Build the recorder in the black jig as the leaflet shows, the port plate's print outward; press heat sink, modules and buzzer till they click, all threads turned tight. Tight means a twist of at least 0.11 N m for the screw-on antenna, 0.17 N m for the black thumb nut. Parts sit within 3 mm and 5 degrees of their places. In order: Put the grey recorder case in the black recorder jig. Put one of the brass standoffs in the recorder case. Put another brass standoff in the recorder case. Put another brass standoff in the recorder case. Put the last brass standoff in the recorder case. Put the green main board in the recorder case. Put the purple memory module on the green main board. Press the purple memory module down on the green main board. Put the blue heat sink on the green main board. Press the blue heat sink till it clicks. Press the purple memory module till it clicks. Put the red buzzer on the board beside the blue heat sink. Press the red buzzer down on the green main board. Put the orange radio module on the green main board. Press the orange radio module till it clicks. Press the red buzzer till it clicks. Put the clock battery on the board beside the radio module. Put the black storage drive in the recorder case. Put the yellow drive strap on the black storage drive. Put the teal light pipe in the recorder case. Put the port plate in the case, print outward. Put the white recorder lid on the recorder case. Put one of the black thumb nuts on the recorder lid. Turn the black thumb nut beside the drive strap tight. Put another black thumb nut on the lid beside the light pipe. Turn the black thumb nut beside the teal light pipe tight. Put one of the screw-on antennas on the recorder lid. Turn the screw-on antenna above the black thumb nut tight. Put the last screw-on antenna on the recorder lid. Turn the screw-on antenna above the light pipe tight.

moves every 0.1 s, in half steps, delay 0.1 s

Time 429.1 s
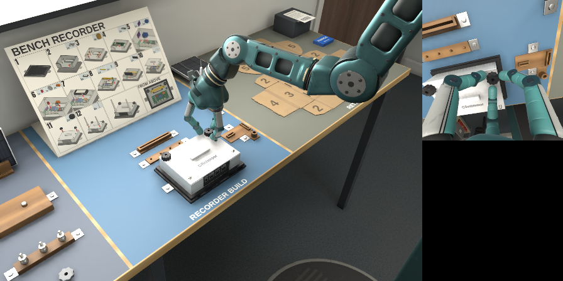C540 R499653443501600500600499509028t500477652i520511652m481511652e569588407

R498500502500382500500
R498500502498382500500
R498498502498384500500
R498498500498382500500
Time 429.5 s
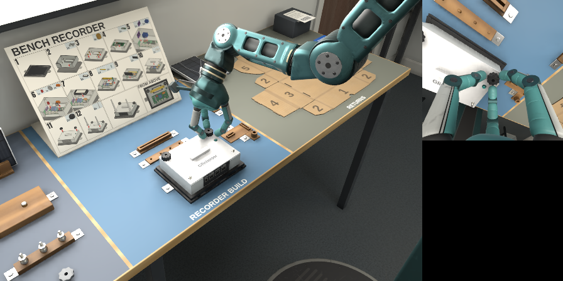C540 R499653443500600501562499579029t500477652i520511652m481511652e560583416

R500500500500382500500
R500500500500382498500
R500500498500384498500
R498498498500384498500
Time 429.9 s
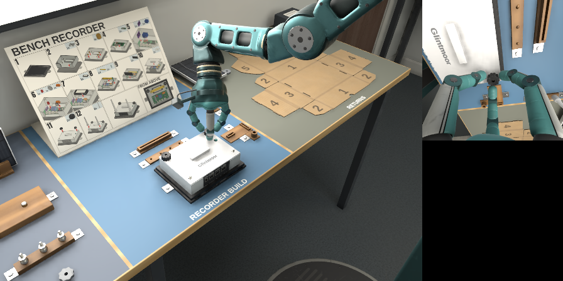C540 R499653444500600501484499599029t500477652i520511652m481511652e546574424

R500498498498382500500
R498498500498382500500
R500500498500382500500
R500500498500382500500
